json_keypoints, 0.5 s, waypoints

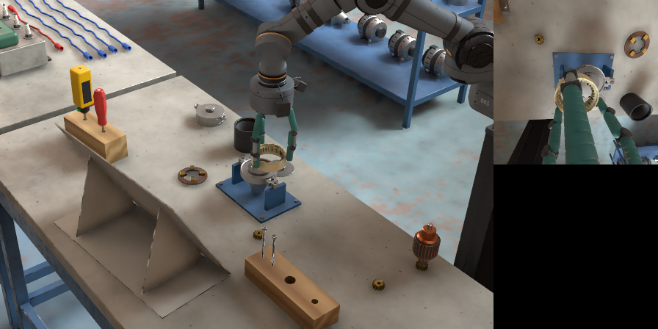R 597 -294 944, 0 0 -100, 69 -72 -1, 83. Base. Camera 1571 839 1953, -51 -64 -57, -79 61 2
{"arm": {"points": [597.5, -293.9, 1064.3, 561.5, -256.5, 944.6, 632.5, -330.6, 944.0]}, "base": [0.0, 0.0, 0.000]}

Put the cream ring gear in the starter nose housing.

{"arm": {"points": [600.3, -327.4, 1050.1, 560.2, -302.5, 930.3, 639.0, -352.1, 929.9]}}
